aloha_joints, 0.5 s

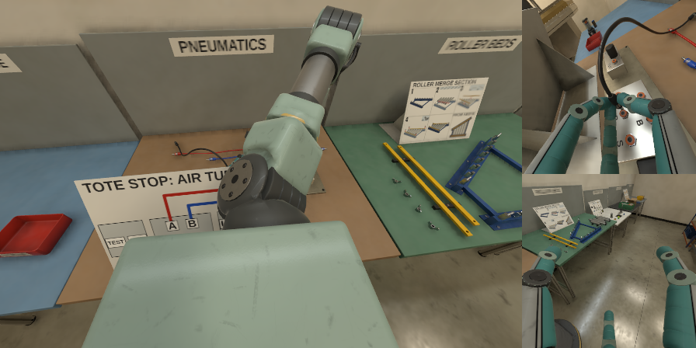R joints 101 114 -54 137 -78 62 -77, 318 -361 448, 83 43 -35, 28 -87 -40, 142, tips 0 -82 147, 71 41 147, -71 41 147. L joints -51 128 -42 123 -76 63 77, -39 495 115, -91 -10 -40, -11 99 0, 6, tips 0 22 146, 4 -2 147, -6 -1 148. Torso joints 397. Base. Head 85 49. Camera 29 79 579, 6 65 -76, 100 -9 0
[-0.884, 2.239, -0.727, 2.150, -1.320, 1.103, 1.349, 0.04, 0.000, 0.022, 0.146, 0.004, -0.002, 0.147, -0.006, -0.001, 0.148, 1.756, 1.983, -0.949, 2.385, -1.364, 1.084, -1.340, 1.00, 0.000, -0.082, 0.147, 0.071, 0.041, 0.147, -0.071, 0.041, 0.147, 0.397, 0.000, 0.000, 0.000, 1.483, 0.856]

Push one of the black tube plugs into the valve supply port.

[-0.881, 2.233, -0.724, 2.148, -1.325, 1.107, 1.353, 0.11, 0.000, 0.008, 0.139, -0.016, 0.009, 0.132, 0.017, 0.010, 0.131, 1.756, 1.983, -0.952, 2.385, -1.365, 1.082, -1.341, 1.00, 0.000, -0.082, 0.147, 0.071, 0.041, 0.147, -0.071, 0.041, 0.147, 0.397, 0.000, 0.000, 0.000, 1.483, 0.856]
